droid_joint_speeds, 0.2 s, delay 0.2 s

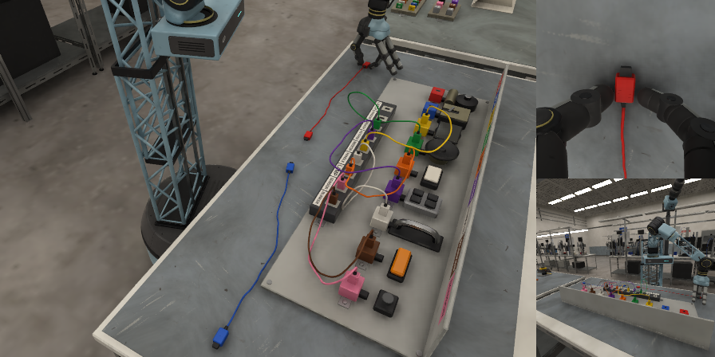R joints 10 61 50 104 -63 50 100, 638 283 24, -3 -3 -100, 89 -45 -1, 24, tips 0 -25 176, 30 121 160, 0 23 178, -30 123 158. Torso joints 634. Base. Camera 528 -1200 773, -13 71 -69, 98 18 0

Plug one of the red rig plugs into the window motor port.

[0.00, 0.00, 0.00, 0.00, 0.00, 0.00, 0.00, 0.98, 0.000, -0.001, 0.000, 0.000, 0.000, 0.000, 0.000, 0.003, 0.000, 0.000, 0.000, 0.000, 0.000, 0.000, 0.000, 0.00]
